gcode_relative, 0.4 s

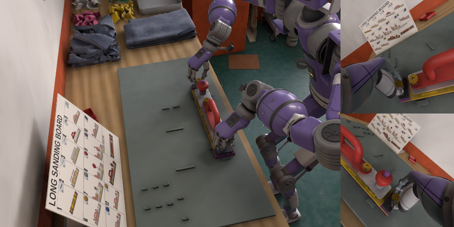R 425 -187 63, 0 0 -100, 97 25 0, 18, tips 15 30 124, 24 64 125, 6 64 125, -10 40 65. L 430 180 64, 0 0 -100, -97 -25 0, 17, tips 15 -30 125, 24 -62 126, 6 -62 125, -10 -40 64. Base. Camera 695 855 915, -9 -71 -70, -98 19 -7

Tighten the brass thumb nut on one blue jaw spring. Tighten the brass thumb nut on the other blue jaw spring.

T1 G91 G1 X-0.3 Y-0.3 Z-0.2 A-0.4 B-0.1 C-11.6 S2.2
T1 M100 (thumb) 0.6 0.3 0.2
T1 M100 (index) -0.4 -1.5 -0.7
T1 M100 (middle) -0.5 -1.4 -0.4
T1 M100 (ring) 0.0 0.0 -2.5
T2 G91 G1 X-0.2 Y0.5 Z-0.7 A0.1 B0.2 C-11.8 S2.0
T2 M100 (thumb) 0.1 -3.5 -2.5
T2 M100 (index) -0.5 2.3 -1.2
T2 M100 (middle) 0.0 1.9 -1.1
T2 M100 (ring) 0.0 -0.1 -3.1
